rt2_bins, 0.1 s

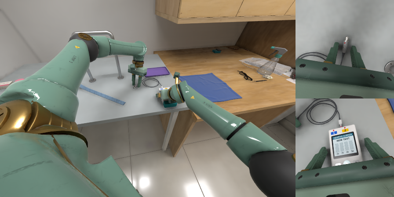R 594 285 20, 44 57 -69, 80 -61 1, 100. L 543 492 14, -25 -6 -97, -26 96 1, 32. Camera 197 57 421, 52 49 -70, 69 -72 0

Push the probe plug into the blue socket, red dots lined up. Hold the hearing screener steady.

0 128 128 128 128 128 128 23 128 128 128 128 128 128 180
